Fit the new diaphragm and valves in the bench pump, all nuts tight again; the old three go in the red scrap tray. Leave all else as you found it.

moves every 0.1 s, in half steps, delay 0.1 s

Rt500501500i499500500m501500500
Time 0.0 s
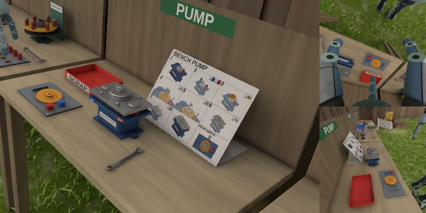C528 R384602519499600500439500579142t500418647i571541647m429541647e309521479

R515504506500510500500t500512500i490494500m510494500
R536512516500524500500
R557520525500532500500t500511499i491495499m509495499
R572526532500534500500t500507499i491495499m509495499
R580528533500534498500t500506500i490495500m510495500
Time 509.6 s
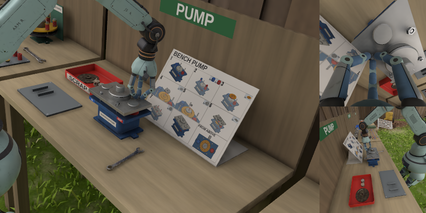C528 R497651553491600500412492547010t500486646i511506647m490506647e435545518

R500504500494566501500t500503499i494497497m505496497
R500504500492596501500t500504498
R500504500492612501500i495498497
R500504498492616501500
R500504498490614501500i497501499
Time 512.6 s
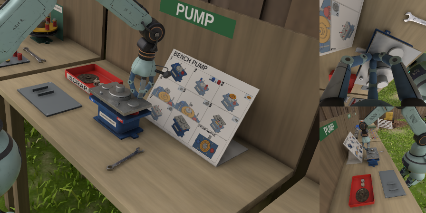C528 R497651552492600500420493441004t500488645i509503645m493505645e435545518

R500482500502486500500t500497501i504504501m495503501
R498482500504466500500t500496502i505504502m493504502
R500486500506438499500i505503502
R500490500506414499500t500498501
R500492498508404497500
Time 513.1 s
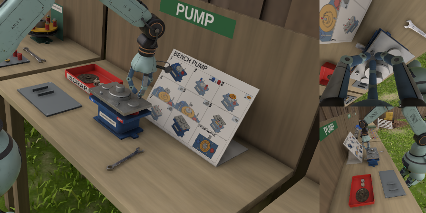C528 R497647553492600501445496417014t500485646i513508647m487508646e433543517

R498490496510402497500
R495488495508402497500
R493486495508402497500
R491488495508400497500
R491488491508402497500
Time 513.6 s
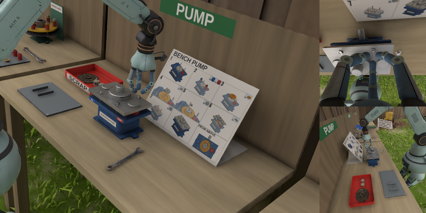C528 R496644551493600502542505409016t500484647i514508647m486508646e430541516

R489488489507402495500
R486490486505400495500
R484494484505402495500
R482494484505400495500
R482496482505400495500
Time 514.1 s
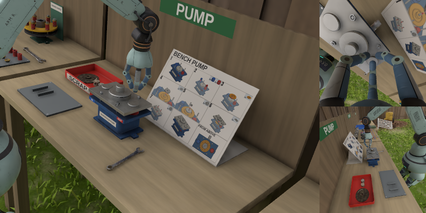C528 R492641548495600504598506479016t500484647i514508647m486508646e426536513

R481496480505400495500
R479498480505400495500
R480500482503402494500
R480502482503402494500
R479500480503400494500
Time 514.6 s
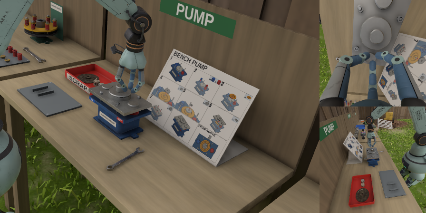C528 R487641543497600505581500558016t500484647i514508647m486508646e420533509

R479502480503400494500
R482504482503400494500
R482506484503402494500
R484506486503402492500
R486508486501402492500
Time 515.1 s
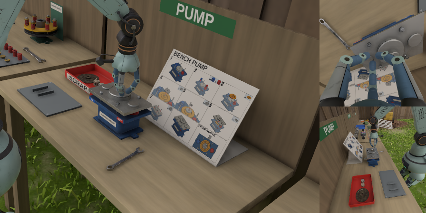C528 R482642538498600507502493600016t500484647i514508647m486508646e416530506

R486510488501402492500
R491510491501402492500
R493512493501400492500
R493512495501402492500
R495514495501402492500
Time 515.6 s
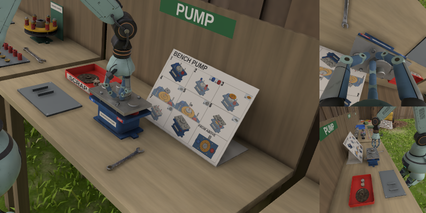C528 R479645535499600508416495553016t500484647i514508647m486508646e415529506

R498512496501402490500
R500512498501410492500
R500516502501442494500
R500522502
R498520502
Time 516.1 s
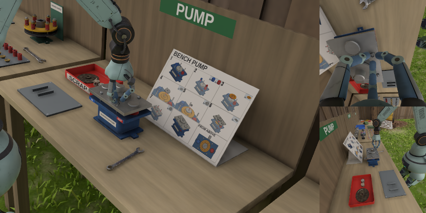C528 R479649535500600509400501494016t500484647i514508647m486508646e416530506

R500514502500500500500
R500508500
hold
hold
R500502500500508500500t500505500i497498500m504498500
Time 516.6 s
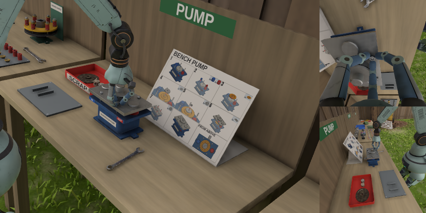C528 R479651535500600509400501493015t500484647i513508646m486508646e417531507

R500502500500518502500
R500502502500526502500t500501499i497498500m504498500
R500502500500538504500t500503498i498499499m502498499
R500502500501566506500t500506497i494498497m505496496
R500502500501594508500
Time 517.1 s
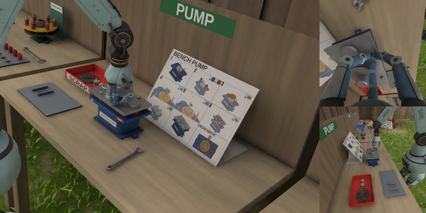C528 R479651535500600509404498527011t500486646i511506646m489508647e417531507

R500500502501606510500t500505498i495499498m504494497
R502502502501610510500i497499498m500492498
R502504500501612510500i497499499
R500502500501610510500t500506498
R500502500501610510500
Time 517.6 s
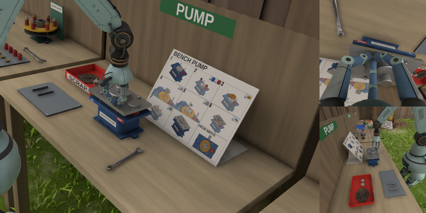C528 R479651535501600509471491595010t500487646i510506646m489506646e417531506

R500502500501608510500
R500502500501610512500t500504498i496498497
R500502500501610512500
R500502500501610510500
R500502500501608510500
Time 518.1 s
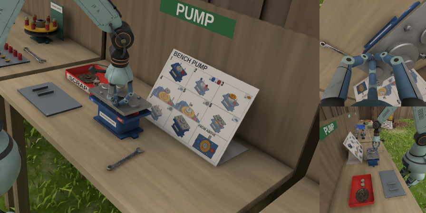C528 R479651535500600509574494567009t500488646i511506645m488506646e417531507

R500502500501608510500t500502499m504497498
R500502500501610510500
R500504500499608510500i494502499m505495497
R500502500499608510500t500503499
R500500500501610510500i494500498m504496498
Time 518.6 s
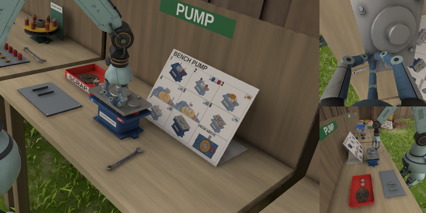C528 R479651535500600509596502473010t500488646i511507646m489506646e418531507

R500502500501608510500i494499498
R500502500501608510500
R498500500501608510500
R498500498501608510500
R500502498501606508500
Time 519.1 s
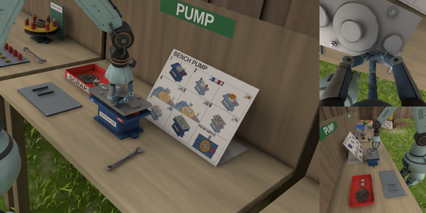C528 R479651535500600509528509404009t500487647i511507646m489506646e418531507

R498502500501606508500
R498500500501608510500m504498498
R500500500501608510500
R500502500501610510500
R498500500501610510500
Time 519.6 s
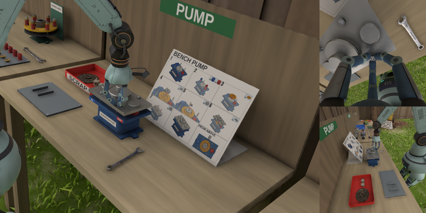C528 R479651535500600509440507420009t500487647i511506646m489506646e418531507

R498500500501600510500
R498502500501564506500
hold
hold
R500500500500500500500
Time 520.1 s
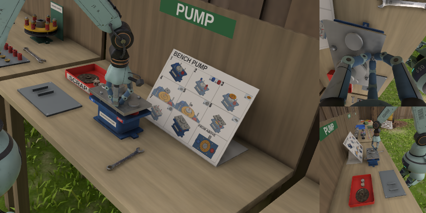C528 R479651535500600509410504457009t500487647i510506646m489506646e417531507

hold
R498500500500498500500t500503499i496499499m504499499
R498494500500492500500t500501500i499499500m501500500
R500490500500480498500t500499500i501500500m499500500
R500490500499444494500t500499500i501501500m498501500
R500492500499408492500i501501499
R500496500499392492500t500498500m499500500
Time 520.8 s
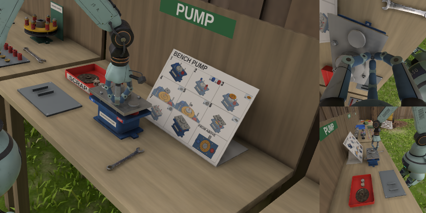C528 R479650535501600509427506432012t500486647i511507646m488507646e416530506

R500498500499390490500i501500500m500501500
R500498500499388490500i501500501
R500498500499388490500
R500500500499388490500
R500500498499388490500m499500500
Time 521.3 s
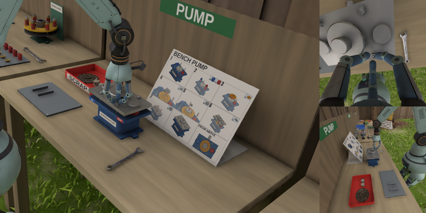C528 R479649535500600509521508403014t500484647i513507646m487508646e416530506

R500500498499388490500
R500500500499388490500
R500500500499388490500
R500500500499388490500
R500500500499388490500
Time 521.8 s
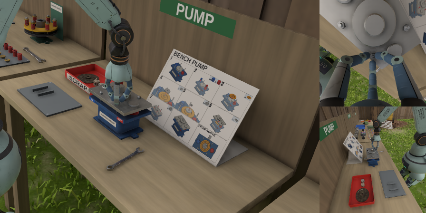C528 R479649535501600509598501480015t500484647i513507647m487508646e416530506

R500500500499388490500
R500500500499388492500
R502500500499390492500
R502500500499388490500
R500500500499390490500
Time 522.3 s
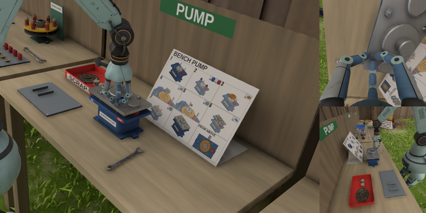C528 R479649535500600509566493575015t500484647i513507647m487508646e416530506

R498500500499388490500
R500502502499388490500
R500502502499390490500
R500504500499390490500
R500504500499388490500
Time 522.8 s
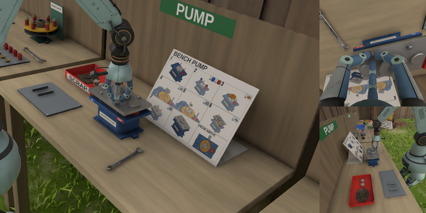C528 R479649535500600509478491597015t500484647i513507647m487508646e416530506

R500504500499394490500
R500508500499418492500
R500512500499448494500
R500508502500474498500
Rm500502501
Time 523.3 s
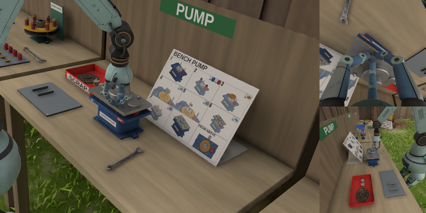C528 R479651535500600509417495556014t500484647i513507647m487505645e417531506

hold
Rm499504502
R498506500498502500500t500506500i496498500m503501502
R498506500498510500500m504501501
R498506500498518502500t500506500i495497500m505500501
R498506500498526504500t500503498i497498498m503500498
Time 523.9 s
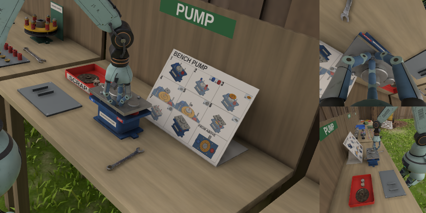C528 R479651535501600509420495559010t500487648i512506647m489505647e417530506

R498506500498540504500t500505497i493497496m506497496
R498506500501568506500m505496496
R498504500501596510500
R498504500501612512500
R498504500501614512500
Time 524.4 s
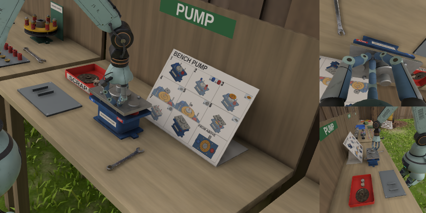C528 R479651535500600509467492594009t500488647i511506647m489505646e417531507

R498504500501614510500
R498504500501616510500
R498504500501614512500
R498504500501614512500
R500504502501616510500
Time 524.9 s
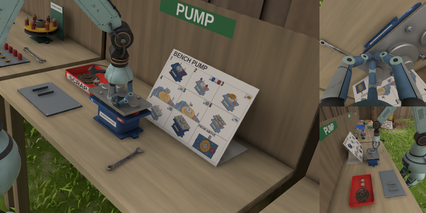C528 R479651535500600509565493575009t500489646i511507647m488506646e417531507

R500504502501614510500
R500504502501614510500i493502497m505494497
R500504500501614510500
R500502500501616510500i493500497
R500502500501614510500
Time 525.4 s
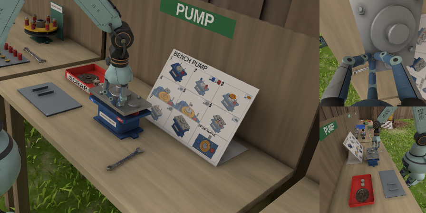C528 R479651535501600509598501481009t500488647i511506646m488505646e417531507

R500502500501614512500
R500502500501614512500
R500502500501616510500
R498502500501614510500
R498502500501614510500
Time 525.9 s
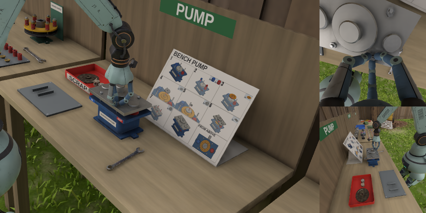C528 R479651535500600509523509403009t500488647i511507646m488505646e418531507

R498502500501614510500
R498502500501614510500
R498502500501614510500
R498502500501614510500
R498502500501608510500
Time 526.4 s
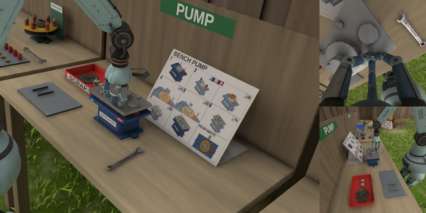C528 R479651535501600509434507425009t500488647i511506646m488504646e417531507

R498502500501566506500
R498502500500526504500
hold
R498502500500502500500i495500499m506497497
hold
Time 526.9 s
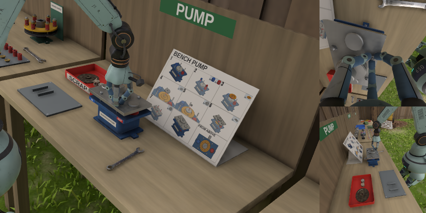C528 R479651535500600509410504457009t500487647i511506646m488504646e418531507

hold
R498496500500494500500t500504498i496500499m505498498
R498492500500480498500t500501499i499500499m502499499
R498490500500444496500t500499500i501500500m499501500
R498492498499410492500t500497500i502501499m497502500
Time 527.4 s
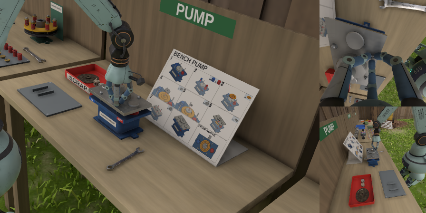C528 R479650535500600509421505439008t500488647i510507646m489504646e417530506

R500496498499392490500
R502496500499388490500i502501500m498502500
R502498500499388490500
R500500500499390490500m500502501
R500500500499390490500
